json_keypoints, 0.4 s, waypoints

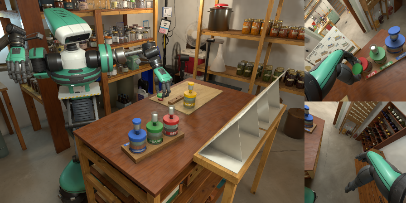R 376 -211 356, 0 0 -100, 100 0 0, 96, tips 15 -12 123, 21 106 124, 4 106 125, -13 107 122, -28 104 102. L 533 427 242, -1 0 -100, -95 -32 1, 33, tips 14 -21 124, 24 -69 125, 5 -69 125, -10 -42 56, -22 -42 51. Base. Camera 1440 76 686, -85 28 -45, 31 95 0
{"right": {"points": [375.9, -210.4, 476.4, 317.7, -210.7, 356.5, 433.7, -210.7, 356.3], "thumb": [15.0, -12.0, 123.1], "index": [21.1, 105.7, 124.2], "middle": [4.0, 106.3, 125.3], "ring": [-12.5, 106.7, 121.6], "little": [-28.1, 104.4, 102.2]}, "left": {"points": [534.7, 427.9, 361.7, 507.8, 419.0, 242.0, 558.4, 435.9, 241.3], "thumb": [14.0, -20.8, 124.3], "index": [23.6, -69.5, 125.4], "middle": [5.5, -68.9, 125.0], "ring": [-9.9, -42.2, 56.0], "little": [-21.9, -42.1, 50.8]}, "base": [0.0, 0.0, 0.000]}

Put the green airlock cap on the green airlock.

{"right": {"points": [376.0, -210.5, 476.6, 317.8, -210.8, 356.7, 433.8, -210.8, 356.6]}, "left": {"points": [612.4, 379.0, 357.2, 593.6, 372.9, 237.2, 631.2, 382.7, 237.1], "thumb": [16.0, -42.3, 119.5], "index": [22.5, -58.6, 122.7], "middle": [5.9, -61.1, 122.5], "ring": [-10.4, -41.7, 56.6], "little": [-21.6, -42.2, 50.7]}, "base": [0.3, 0.0, 0.000]}
